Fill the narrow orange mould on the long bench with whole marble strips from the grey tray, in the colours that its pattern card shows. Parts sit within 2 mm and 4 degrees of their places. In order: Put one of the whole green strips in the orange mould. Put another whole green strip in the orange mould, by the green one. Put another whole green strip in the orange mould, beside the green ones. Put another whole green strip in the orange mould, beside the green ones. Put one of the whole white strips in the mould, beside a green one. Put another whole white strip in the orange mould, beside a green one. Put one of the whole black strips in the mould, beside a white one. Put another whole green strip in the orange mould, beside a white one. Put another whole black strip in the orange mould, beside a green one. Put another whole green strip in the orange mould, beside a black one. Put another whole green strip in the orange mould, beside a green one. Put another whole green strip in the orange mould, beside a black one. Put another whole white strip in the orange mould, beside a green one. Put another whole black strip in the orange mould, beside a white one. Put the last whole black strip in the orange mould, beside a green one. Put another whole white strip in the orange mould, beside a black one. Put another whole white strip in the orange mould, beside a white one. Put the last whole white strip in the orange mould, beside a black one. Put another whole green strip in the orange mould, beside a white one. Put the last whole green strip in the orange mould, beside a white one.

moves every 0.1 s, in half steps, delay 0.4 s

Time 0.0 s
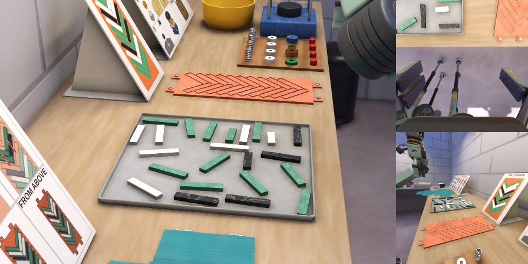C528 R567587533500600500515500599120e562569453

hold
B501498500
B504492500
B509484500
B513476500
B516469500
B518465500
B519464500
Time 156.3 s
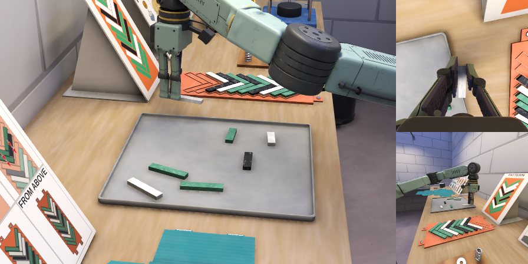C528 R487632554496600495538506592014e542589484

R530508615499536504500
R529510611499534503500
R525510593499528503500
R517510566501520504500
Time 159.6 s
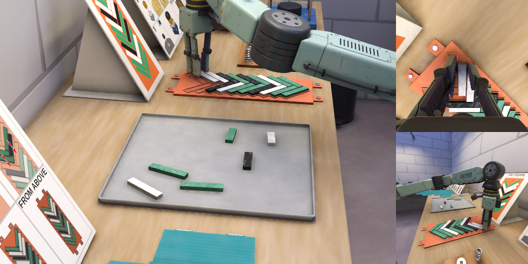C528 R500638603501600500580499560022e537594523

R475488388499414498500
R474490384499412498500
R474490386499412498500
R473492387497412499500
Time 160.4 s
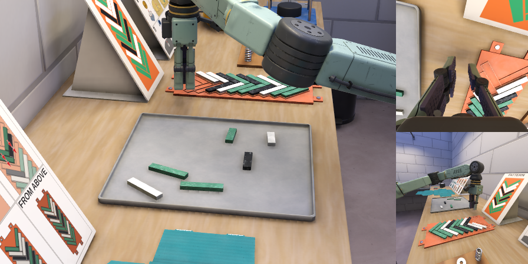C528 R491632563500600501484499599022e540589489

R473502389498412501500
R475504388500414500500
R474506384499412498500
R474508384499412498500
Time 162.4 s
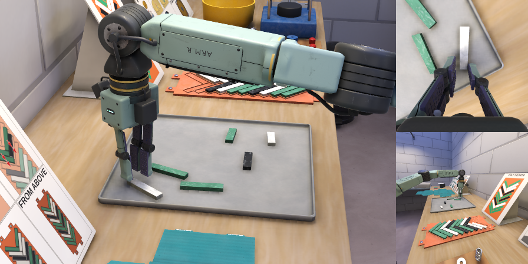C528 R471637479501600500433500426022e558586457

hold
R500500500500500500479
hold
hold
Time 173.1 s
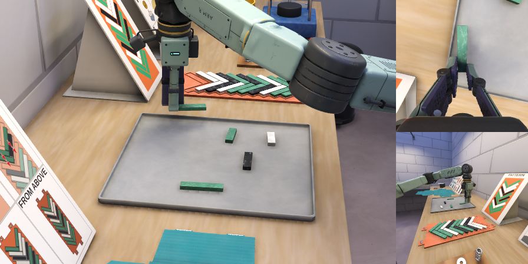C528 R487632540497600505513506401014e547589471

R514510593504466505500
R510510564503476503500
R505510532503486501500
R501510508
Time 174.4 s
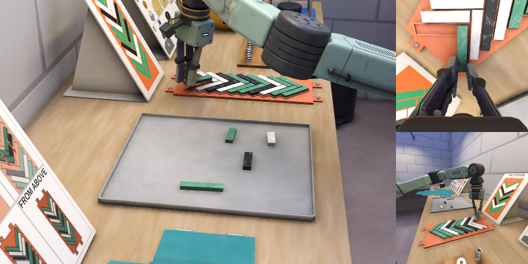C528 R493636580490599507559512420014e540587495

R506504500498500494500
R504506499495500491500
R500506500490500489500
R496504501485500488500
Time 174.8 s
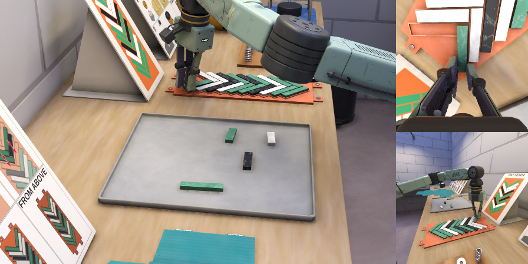C528 R494639580490599508559512420014e539589494

R496502501488500491500
R498502501
hold
hold
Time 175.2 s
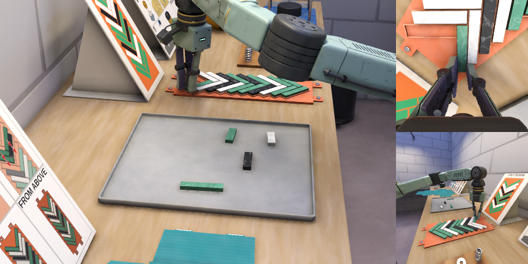C528 R494640580498600503560503420014e539589498

R500502500500500500510
R500502500500500500507
hold
hold
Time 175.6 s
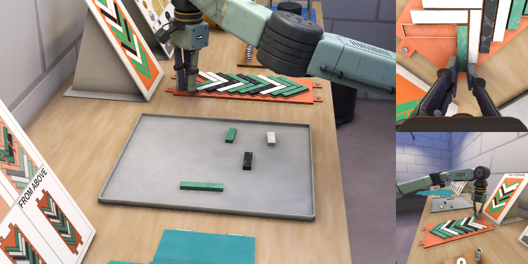C528 R494640580500600499560500420014e538589502

R500496500
R500484500
R502474487500504500500
R505476466500508500500
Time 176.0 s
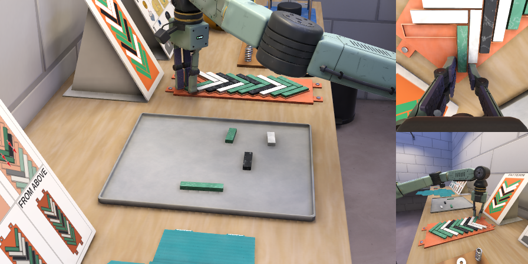C528 R494640580500600499560500420021e538589502

R508482438500512500500
R513482411500518500500
R517484392500522500500
R517486381500524500500
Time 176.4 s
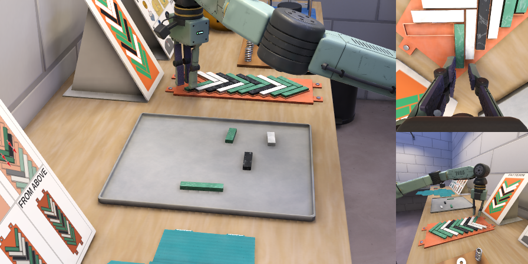C528 R494637578500600499558499419022e539588501

R517488381499524498500
R519490379499524498500e544510404
R519494379499524498500e548516409
R517498380499524498500e552516414
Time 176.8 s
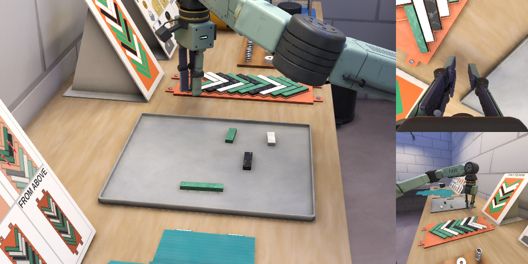C528 R497633557499600500546500411022e543585484

R518500377499524498500e558518418
R519502379499524498500
R518506377499524498500
R517506380499524498500e572498439
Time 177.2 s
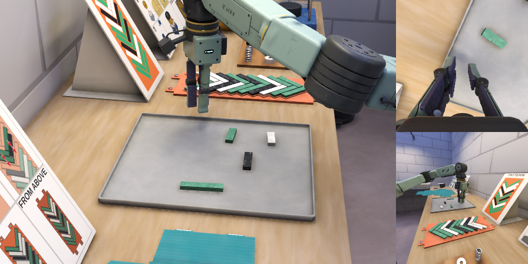C528 R501631531499600500529500404022e553587463

R517510381499524498500e574492446
R517512381497524499500
R516514397497520499500
R514514419500516500500e550500474
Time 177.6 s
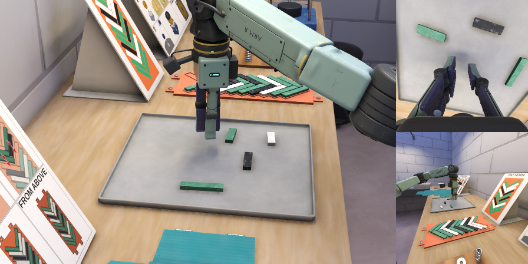C528 R505632504499600501511501401022e567591445

R508514451500510500500e536484487
R503512480e514488497
R501508496
hold
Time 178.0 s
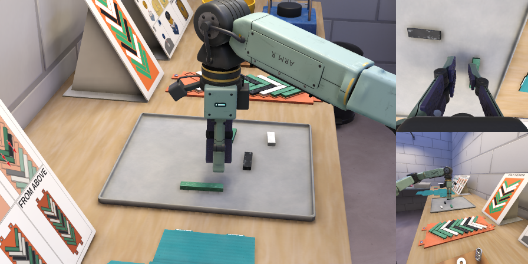C528 R509635480500600500494500400022e582593434

hold
R497510499500502500500
R497520497
R497520499
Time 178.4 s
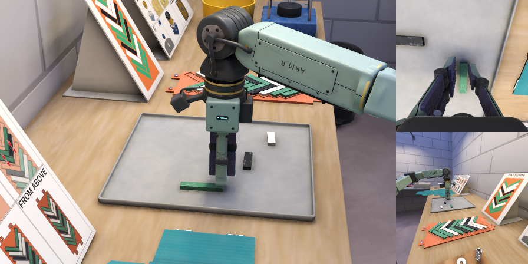C528 R509637476500600500492500400022e587591432

R500512500
R500506500
hold
hold
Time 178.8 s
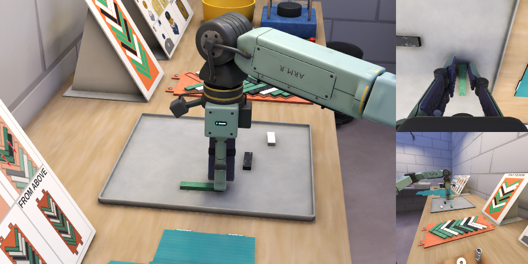C528 R509639475500600500491500400022e587592432

R500500500500500500479
hold
hold
hold
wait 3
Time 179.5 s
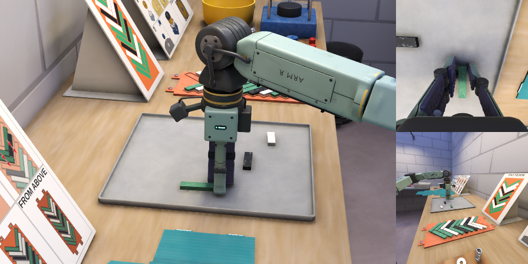C528 R509641475500600500491500400022e587593432

hold
hold
hold
R500482500
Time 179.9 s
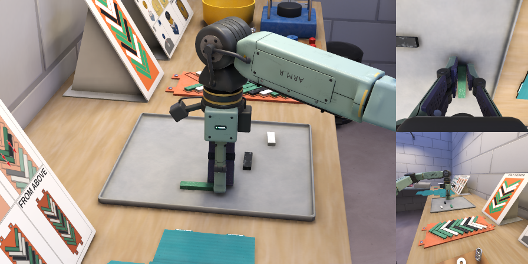C528 R509641475500600500491500400015e587593432

R499466504500504500500
R497470522500518500500
R494484544499538498500
R492492568501560497500
R489492589502578499500
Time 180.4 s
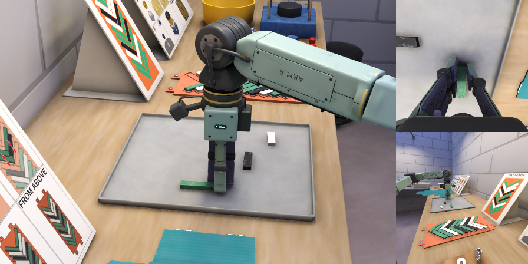C528 R509639475500600500491500400014e587592432

R489492600502588499500
R487492608503594497500e434492549
R487492607502594495500e439480556
R489492606501594497500
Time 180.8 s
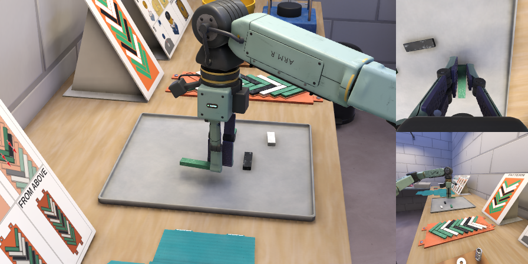C528 R508635485501600500463501407014e581591435

R488496610501596497500
R487496608501596497500
R487496608499596498500e441492580
R487498608499596498500e449480588
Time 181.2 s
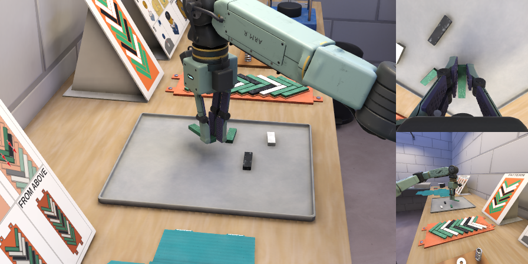C528 R505633507504600500412503452014e567589446

R489500606499594498500e453490589
R489500606499596498500
R487502608497598499500
R487504607498594501500
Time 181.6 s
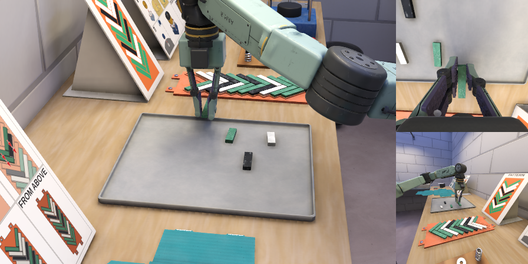C528 R502632532505600497403506524014e552589463

R487504607498594501500
R487504608498598501500
R487506608499596503500
R487508607499594503500
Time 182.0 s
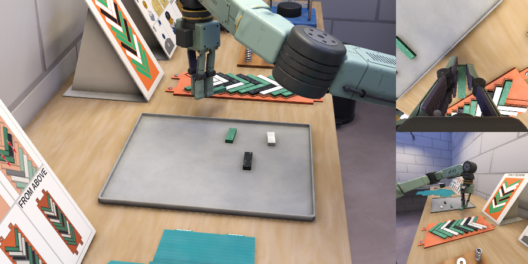C528 R500632555503600492444509583014e542589484

R486508609499598503500
R485508607499594504500
R488508587501576504500
R491508558501552504500
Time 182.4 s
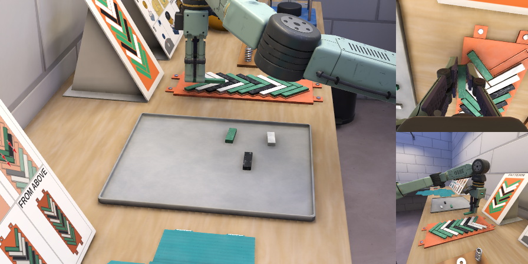C528 R497633579497599490512510599014e537591505

R494510530501528502500
R498510507
hold
hold
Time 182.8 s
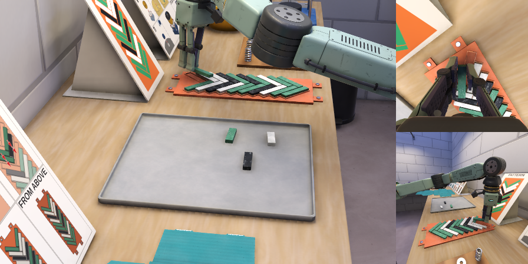C528 R495635601490599493571512569014e538593525

hold
hold
R498512501
R498520501502500499500
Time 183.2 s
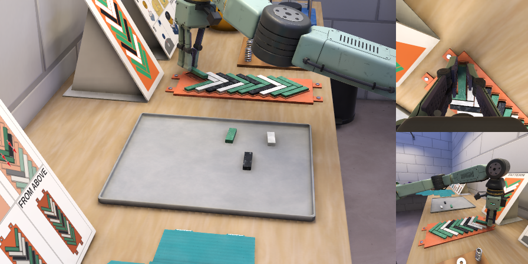C528 R494636605488599495579513560014e538594528

R499516498500500500500
R502506495499500498500
R506504498500500494500
R503506501501500491500
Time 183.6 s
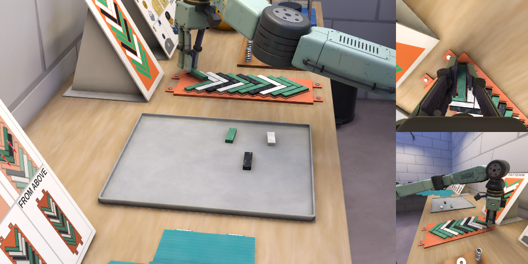C528 R494638605489599495579512560014e538595528

R501506502506500487500
R496506501511500483500
hold
R497504499
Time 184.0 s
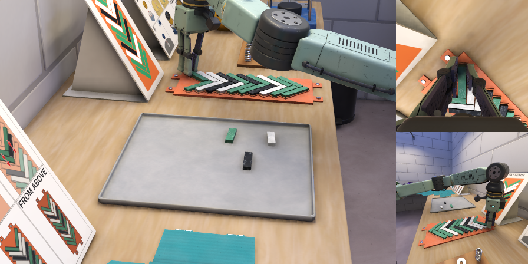C528 R494640605491600495580510560014e537596527

R500502500500500500500
hold
R500504500500500500510
R500504500500500500507
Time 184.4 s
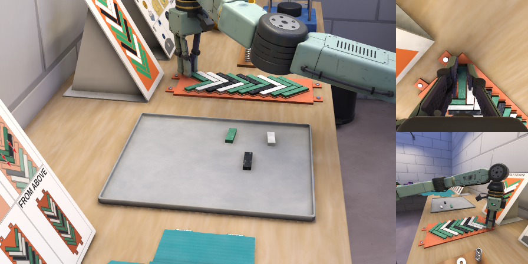C528 R494640605500600500580500560014e537598528

hold
R500502500
R500500500
R500490500
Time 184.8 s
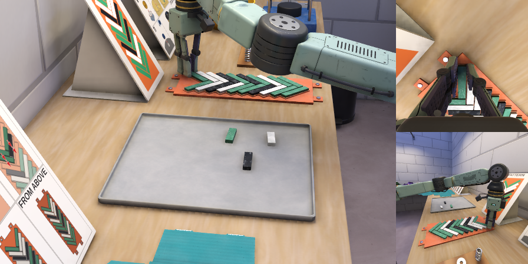C528 R494640605500600500580500560017e537598527

R501476502
R502466499
R503460497500500500512
R507450489
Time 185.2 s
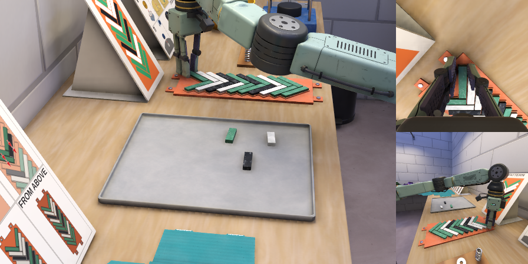C528 R493640604500600500580500560021e537598527

R515438482500500500524
R525432468
R531428457500500500525
R538434451
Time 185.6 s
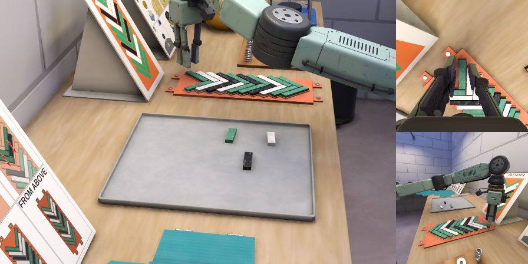C528 R494632604500600500580499560023e538595528

R541438447498500501520
R538450452
R532462459499500498500
R517482477
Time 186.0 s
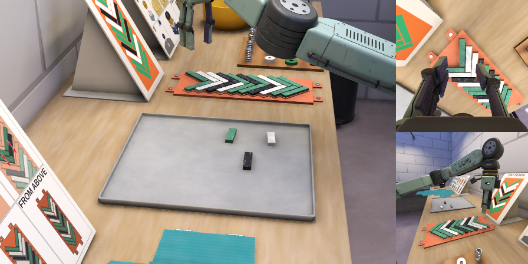C528 R500617597500600501580500560053e539588522

hold
hold
hold
hold
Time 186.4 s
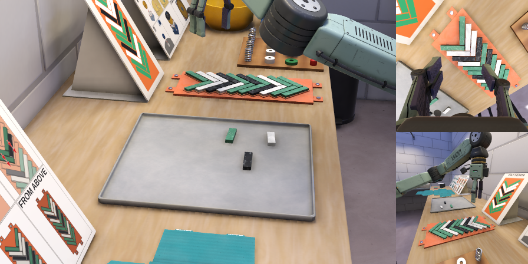C528 R507607587499600501580500560069e540582511

hold
hold
hold
hold
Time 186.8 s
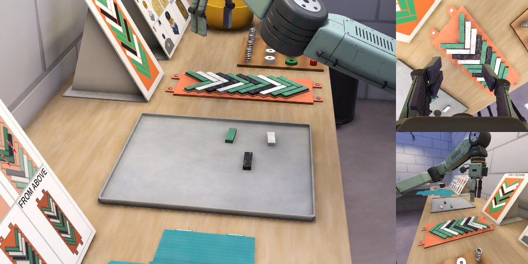C528 R508607587500600500580500560069e540582510

hold
hold
hold
hold
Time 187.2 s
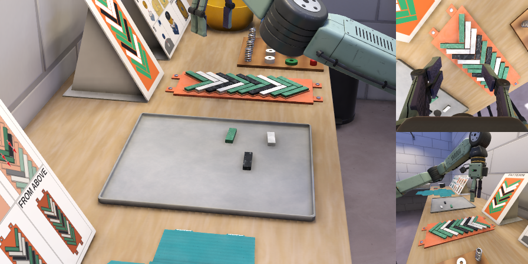C528 R508607587500600500580500560069e540582510

hold
hold
hold
hold
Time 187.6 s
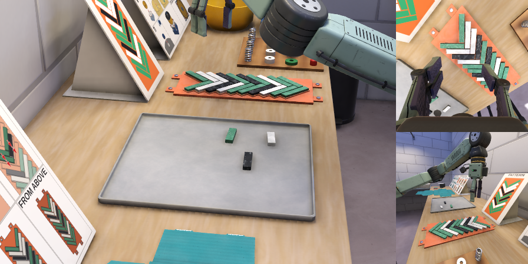C528 R508607587500600500580500560069e540582510

done
